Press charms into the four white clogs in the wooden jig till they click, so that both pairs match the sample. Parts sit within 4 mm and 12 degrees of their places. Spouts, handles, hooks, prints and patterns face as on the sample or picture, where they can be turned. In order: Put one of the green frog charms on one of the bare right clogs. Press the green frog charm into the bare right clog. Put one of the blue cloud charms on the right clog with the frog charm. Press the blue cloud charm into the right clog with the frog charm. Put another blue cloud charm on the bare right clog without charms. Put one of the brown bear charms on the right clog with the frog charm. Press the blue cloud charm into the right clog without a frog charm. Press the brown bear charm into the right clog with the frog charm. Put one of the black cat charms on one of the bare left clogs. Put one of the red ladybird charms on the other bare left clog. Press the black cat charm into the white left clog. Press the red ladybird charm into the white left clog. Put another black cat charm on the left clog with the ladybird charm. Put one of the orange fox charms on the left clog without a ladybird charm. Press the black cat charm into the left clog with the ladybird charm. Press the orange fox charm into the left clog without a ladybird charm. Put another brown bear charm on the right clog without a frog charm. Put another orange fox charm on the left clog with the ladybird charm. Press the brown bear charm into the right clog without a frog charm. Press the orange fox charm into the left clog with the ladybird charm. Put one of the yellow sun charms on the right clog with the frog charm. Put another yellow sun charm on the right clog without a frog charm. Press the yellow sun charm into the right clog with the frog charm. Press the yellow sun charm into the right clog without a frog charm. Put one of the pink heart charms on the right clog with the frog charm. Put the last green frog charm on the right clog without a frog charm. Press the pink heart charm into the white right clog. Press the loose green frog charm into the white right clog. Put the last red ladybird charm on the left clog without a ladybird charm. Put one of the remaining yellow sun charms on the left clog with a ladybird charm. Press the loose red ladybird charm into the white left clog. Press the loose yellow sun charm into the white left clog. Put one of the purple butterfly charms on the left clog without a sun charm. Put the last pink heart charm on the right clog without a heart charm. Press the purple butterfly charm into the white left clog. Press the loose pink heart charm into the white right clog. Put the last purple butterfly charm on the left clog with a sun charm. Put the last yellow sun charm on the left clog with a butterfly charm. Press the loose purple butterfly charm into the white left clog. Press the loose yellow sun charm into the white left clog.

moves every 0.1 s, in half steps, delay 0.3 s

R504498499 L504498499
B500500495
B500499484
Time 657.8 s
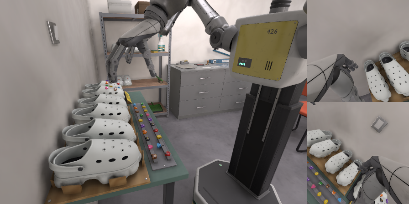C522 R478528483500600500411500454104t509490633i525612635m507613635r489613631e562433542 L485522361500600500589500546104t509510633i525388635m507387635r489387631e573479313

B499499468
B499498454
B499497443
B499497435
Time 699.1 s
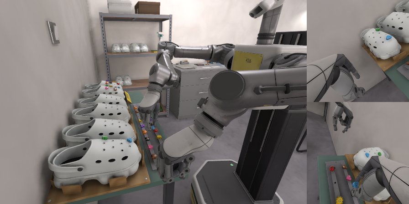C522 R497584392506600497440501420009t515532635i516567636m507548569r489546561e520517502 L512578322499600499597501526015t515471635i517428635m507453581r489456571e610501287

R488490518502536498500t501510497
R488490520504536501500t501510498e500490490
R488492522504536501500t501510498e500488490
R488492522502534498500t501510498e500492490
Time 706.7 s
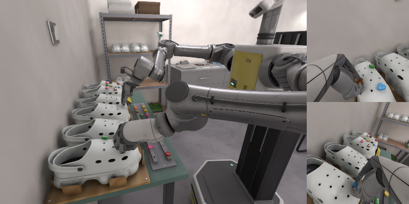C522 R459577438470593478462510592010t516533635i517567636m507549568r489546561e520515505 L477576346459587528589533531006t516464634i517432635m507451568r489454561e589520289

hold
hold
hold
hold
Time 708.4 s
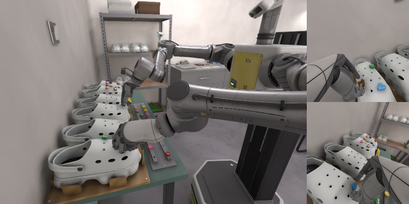C522 R460575439467592481463506593020t515526634i516575635m507548574r489544568e520513505 L477574345456586527588536531014t515470634i517427635m507452570r489455563e590518288

R498500512m500500502 L492494499m500500502r500501504
Rm500501502 Lm500500502r500501503
hold
Lm499500502
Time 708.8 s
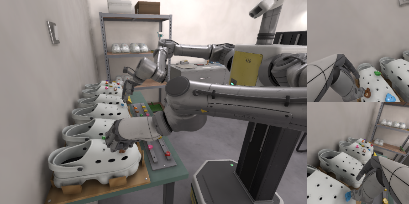C522 R459574445462591486466500594017t515528634i516574636m507547579r489543571e520513508 L473571342452584526586539533016t515472634i517426635m507453575r489456570e589519289

Lm499500502
R500502500 L499502504m500500502
R498510498e498502487 L497510506m500500502
R495516495 L497516507
R496518491 L498520510m500500501
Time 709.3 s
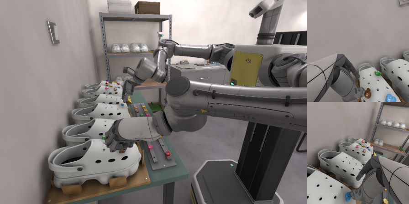C522 R459574445462591486466500594017t515528634i516574636m507547580r489543571e520513508 L473571342452584526586539533016t515472634i517426635m506453578r489457571e589519289

R497518493 L499518508
Lt499503501
Rt499495502
Rt499494502 Lt499505502
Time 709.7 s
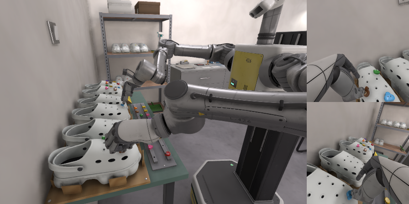C522 R459576443461591486466500594013t516532633i516574636m507547580r489543571e520514506 L473573344452584526586539533013t515469633i517426635m507453580r489457571e587521289

Rt499493502 Lt499506502
R496510501t499495502i500499500 L495510503t499504501i500501500
R499502504t499494502 L498508502t499498500i500506499m500500499r500500499
R507490505502500498500 L502500498t499504501i499501500m500500501r500500501
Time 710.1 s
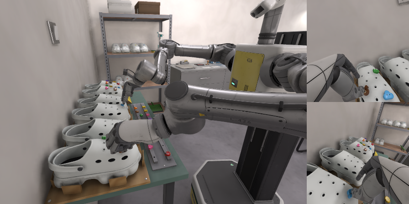C522 R459576443461591485466500594012t516532633i516574636m507547580r489543571e520514506 L473573344452584526586539533013t516469633i517426635m507453580r489457571e587521289

R517478505504496499500t499494501 L507488495r500500501
R531476500504488499500t500498500 L513478494t499505501m500500501r500500501
R542486492507480497500t500501499 L522474500i500499500
R545500488507474497500t501502499 L529482510496500497500t500500499
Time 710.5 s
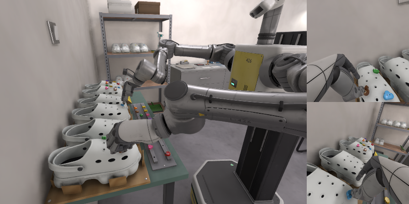C522 R459575444462592486465500594017t515528635i516573636m507547580r489543571e520513507 L473573343453584526586538533012t515469634i516429635m507453580r489457571e589520289

R539508485509470496500e502492511 L534494517495500493500t500499500
R533514486509468494500t500501500e502490509 L540504526494500491500
R529512485509466496500 L549510534492500486500
R529510487509466496500 L552514538491502484500
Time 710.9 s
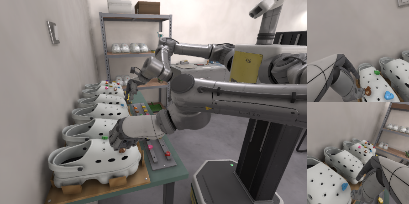C522 R467573442466593485450496587016t515528634i516573636m507547580r489543571e521510510 L477570343453585525587538532016t515473634i516427635m507453580r489457572e592516288

R529510489509468496500 L552516538489502482500
R527510487507468495500 L550520538490500480500
R525510486507468495500 L546520539488500479500
R525512488509468496500e502492509 L542522538488500479500
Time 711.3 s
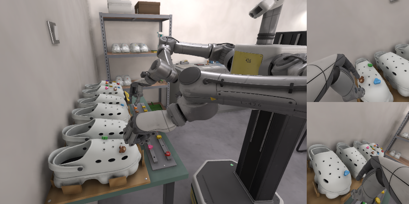C522 R474577438474595484430492571016t515529634i516573636m507547580r489543571e522509513 L488573350462590520590531530016t515472634i516427635m507453580r489457572e591515288

R525512488509468494500 L542524536488502479500
R525510488509468496500 L544526537488502479500
R525512488509466496500 L544528537490500480500
R525512488507466495500 L542530534490500480500
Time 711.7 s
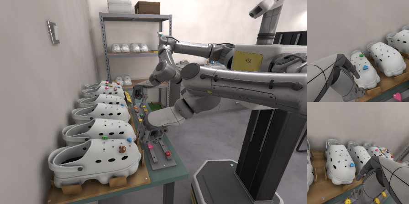C522 R480579435481597485414491551016t515529634i516573636m507547580r489543571e522507514 L498578358477597512594519528016t515472634i516427635m507453580r489457572e585517290

R525512488507468495500 L537532531491500484500
R525514486509468496500 L529530528492500488500
R525514486509468496500e500496500 L525528521494500491500e472514517
R527514485509468494500e500494500 L517524516497500493500
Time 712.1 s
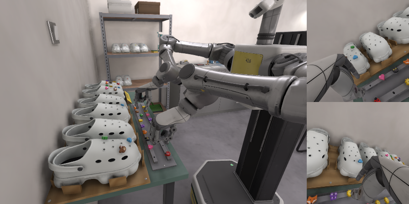C522 R485582432488599488404491527016t515529634i516573636m507547580r489543571e523508516 L508585365491600504596508526016t515472634i516427635m507453580r489457572e577521294

R529516485509468496500 L512520510497500495500
R529520485507468495500 L509518508
R527520485507472495500 L505512505500500498500
R525520486505476497500e498506489 L504504503500500498500
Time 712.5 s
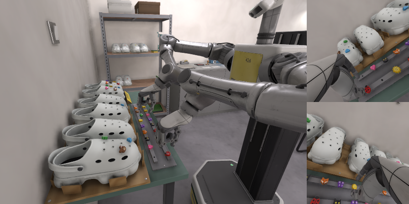C522 R491587428494600494400494499016t515529634i516573636m507547580r489543571e523507516 L513592369498600500596502526015t515472634i516427635m507453580r489457572e572524296

R523520488505480497500 L502500500
R518518493503486496500
R511516496502492498500
R506510499500496500500
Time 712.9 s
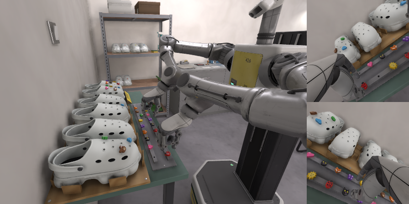C522 R496591425497600498402497481016t515529634i516573636m507547580r489543571e522508515 L513594369499600500596501526015t515472634i516427635m507453580r489457572e571525297

R504502501500498500500
hold
hold
R502508502 L502508502500498500500
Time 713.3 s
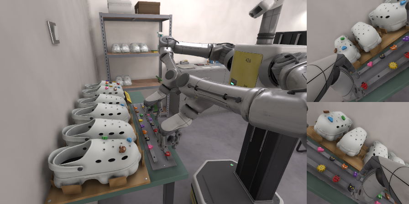C522 R498594424498600499403498475016t515529634i516573636m507547580r489543571e522510514 L513594369499600500596501526015t515472634i516427635m507453580r489457572e571526297

R500520502500502500500 L502518502500496500500
R500526502 L502524500
R502524502498502500500t500502500i500497500 L502526500500498500500t501498500i500501500
R502516502t501505500i500494500 L502518502t501495500i500504500
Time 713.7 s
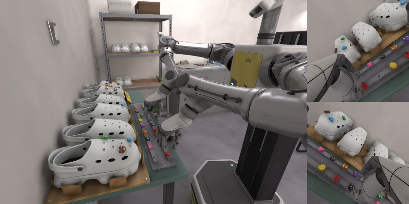C522 R498595424498600500403498475016t515529634i516573636m507547580r489543571e521512514 L513595369499600500596501527015t515472634i516427635m507453580r489457572e571527297

R502510502t501505500 L502508502t501495500
Rt501505500i501494500 Lt501495500i500504500
Rt501505500i501494500 Lt501496500i500504500
R502498500t500503499i500495499 L502498502t500498499i500502499r500500499
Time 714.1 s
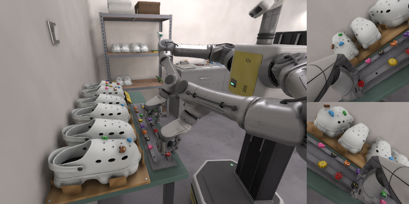C522 R498600424499600499403499476011t515532634i516569636m507547580r489543571e521516514 L513600369499600500596501529012t515469634i516429635m507453580r489457572e570530297

R502496500t501508498i501491497m500500497r500500498 Lt500495498i501506498m500500498r500500498
R502488502t501512496i502488495r500500497e501486496 L502492502t501490497i502510497m500500496r500500497
R502478502t501512496i502489496m500500496r500500497 L502484500t501489497r500500497
R497466507t501514496i502488496m500500497r500500497 L502474502t501489497m500500496r500500497
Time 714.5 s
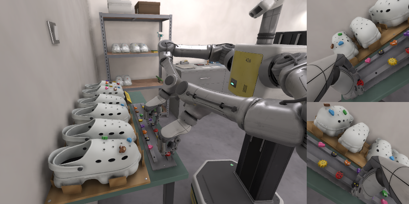C522 R498601424499600499403499476008t516533635i516567636m507547580r489543571e521516514 L513601369499600500596501529009t516467634i516431635m507453580r489457571e570530297

R485458513502502502500t501513497m500500497r500500497 L499468504500500502500t501490497i501510497m500500497r500500497
R465452524501502504500t501513497m500500497r500500497 L488462508499500504500t501490497m500500497r500500497
R444450536503500507500 L477460514500500508500t501490497m500500497r500500497
R432448546502500509500t501513497m500500497r500501497e516462536 L463458524502500513500t501490497m500500497r500499497
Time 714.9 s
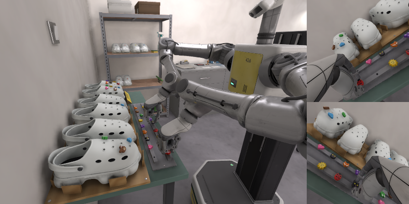C522 R497595425498600499403498477007t516534634i517566635m507548576r489544567e522510515 L513597369499600500596501529007t516466634i517432635m507453576r489457568e571527297

R428450549502502509500e516464534 L452456528501500516500t500490497m500500497r500499497
R423450551504502513500t501513497m500500497r500501497e515472529 L448456529502500521500t500490497m500500497r500499497
R425454551506502513500 L446458528503502525500t500490497m500500497
R425456551504502513500t501513496m500500497r500501498 L443458530503502527500t500490497m500499498r500499498
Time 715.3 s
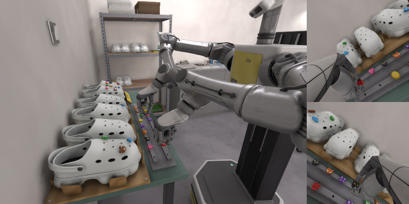C522 R484585433493600501403494477007t516534635i517566635m507548573r489544564e525502522 L506588373491600501595508529007t516466634i517432635m507453572r489456564e566525300

R421458550504500513500 L443460532503500527500t500490497m500499498
R421462552504500513500e507492516 L445468530504500523500t500490497m500499499r500498499
R421466552504502513500t501513496m500501499r500501499e506494511 L448472529502502521500t500490497
R426472547502502511500e502502509 L453478524501502516500t500490497
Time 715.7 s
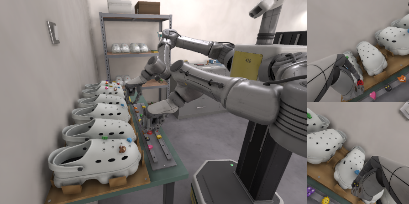C522 R466575444484599504403486478007t516534635i517566635m507548569r489545561e528498528 L493579379474596503593525528007t516466634i517432635m507452569r489455561e560526304

R433480544502502509500e499508504 L457484520502500513500t500490498
R444492536502500509500e498512502 L468490518502500511500t500490498
R458502527501500506500 L475496512t500490497
R475506516 L484500507501500504500t500490497
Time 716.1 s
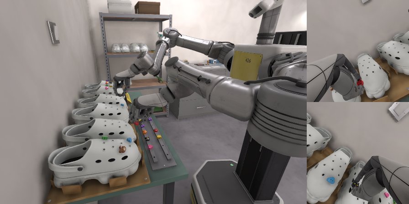C522 R448568455477597507405479478008t516534634i517566635m507549568r489546560e529497530 L480573384461592505589536528008t516466634i517432635m507452568r489453560e555528309

R488508508 L493502505t500490497
L500502502
R502500502 L502500500500500502500
hold
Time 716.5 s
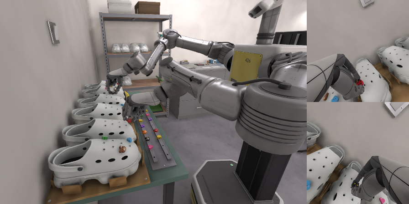C522 R440569460474596508405477478008t516534634i517566635m507549568r489546560e528500531 L475573387457590505587539529008t516466634i517432635m507452568r489453560e553529311

hold
R500504502502502500500 L498506502498502500500
R498512502 L495512503
R498516502502502500500 L493516503498500500500
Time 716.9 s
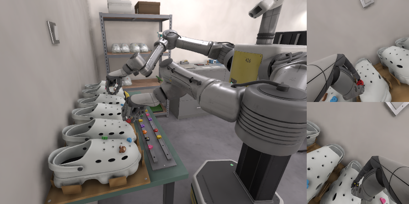C522 R439570460474596508405476478008t516534634i517566635m507549568r489546560e528500531 L475573387457590505587540529008t516466634i517432635m507452568r489453560e553530311

R498514502 L494514501
R500510502 L496510501
R502504500 L500504502
R502502500 L502500500
